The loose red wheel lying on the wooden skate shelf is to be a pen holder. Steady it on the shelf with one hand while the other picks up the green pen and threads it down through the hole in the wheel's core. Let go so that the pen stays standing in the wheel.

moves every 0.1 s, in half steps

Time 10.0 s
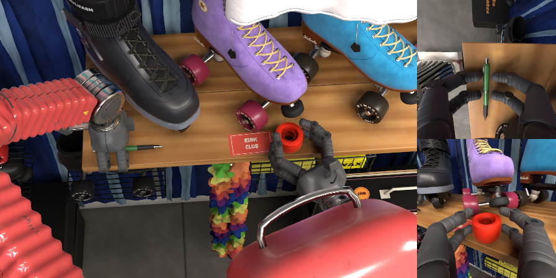C561 R535776405452504588588500548046t518469646i518531647m482533647r482467647e620785295 L448784401500599510492490599014t518515630i518485630m482485630r482515630e415674340

Rm500487497 Lt500497500i500504500
Rm500486497r500514497 Li500504501m500504501r500495501
Lt500496501i500504501m500504501r500495501
Lt500501500i500499501m500504501r500501500
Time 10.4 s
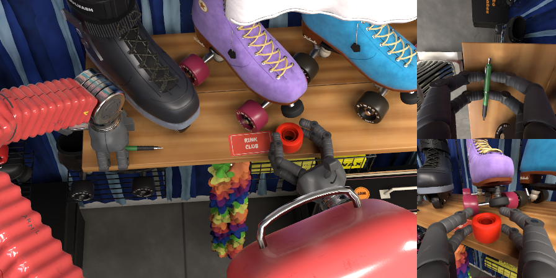C561 R535776405452504588588500548046t518469646i518531647m482533647r482467647e620785295 L448784401500599510492490599008t518513631i518489631m482489631r482511631e415674340

Rm500485497r500515497 Lt500499499i500502499m500502499r500497498
Lt500497497i500505497m500504497r500494496
Rm500484497r500516497
Li500504498
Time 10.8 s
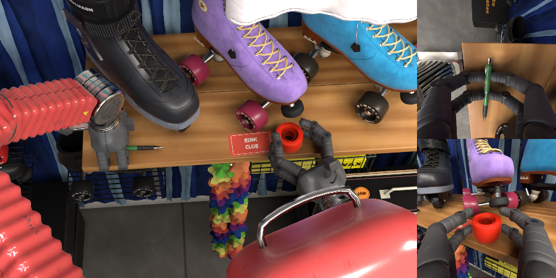C561 R535776405452504588588500548046t518469646i518531647m482533647r482467647e620785295 L448784401500599510492490599007t518513630i518490630m482490630r482511631e415674340

Lt500498499r500495497
Rm500483496r500517497 L500496500
L500488500
Rm500482496r500518496 L500480500
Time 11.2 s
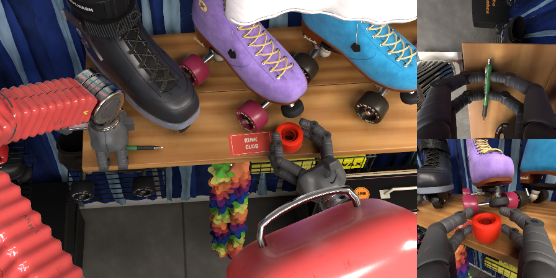C561 R535776405452504588588500548046t518469646i518531647m482533647r482467647e620785295 L448783401499599510492490599007t518513630i518490630m482490630r482511630e415674340

L500478500
L500478500
Rm500481496r500519496 L500480498
L500480498
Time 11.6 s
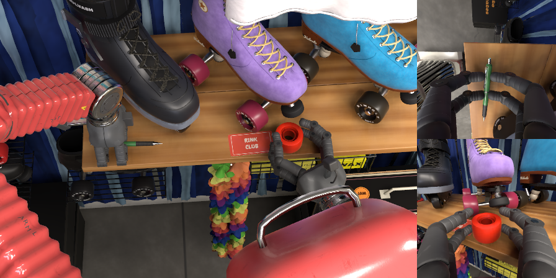C561 R535776405452504588588500548046t518469646i518531647m482533647r482467647e620785295 L448779401500599510492490599007t518513630i518490630m482490630r482511630e414671338

Rr500520496 L500478500
Rm500480495 L500482500
hold
Rr500521495
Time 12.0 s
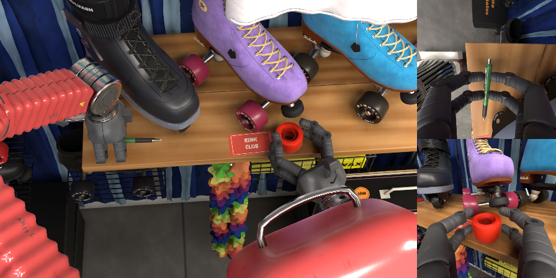C561 R535776405452504588588500548046t518469646i518531647m482533647r482467647e620785295 L448776401500599510492490599007t518513630i518490630m482490630r482511630e414670337

Rm500479495
hold
Rr500522495 L499494494504504499500
Rm500478494 L495488483511512498500
R500498498r500522494 L491480468517524495500
